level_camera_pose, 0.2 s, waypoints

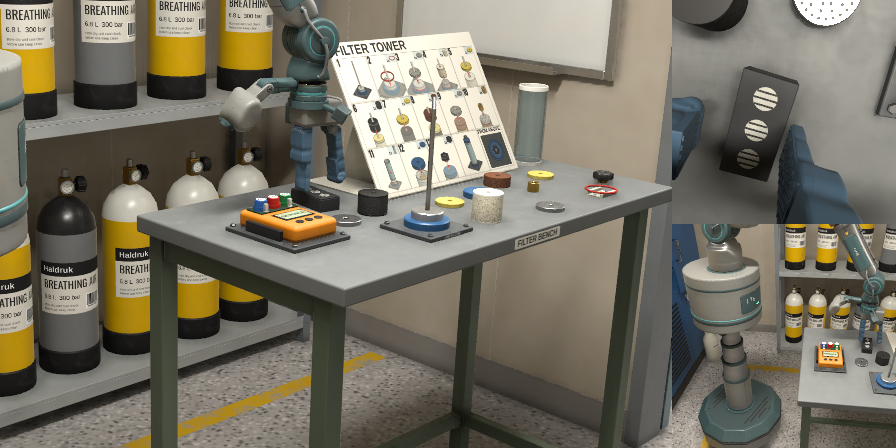R -35 467 1879, 0 100 -1, -79 -1 -62, 58. Base. Camera 511, 1 28 96, 100 -4 0
R491617720500600499421499438058 B500500500

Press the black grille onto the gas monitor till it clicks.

R491623720500600500421500439051 B500501500
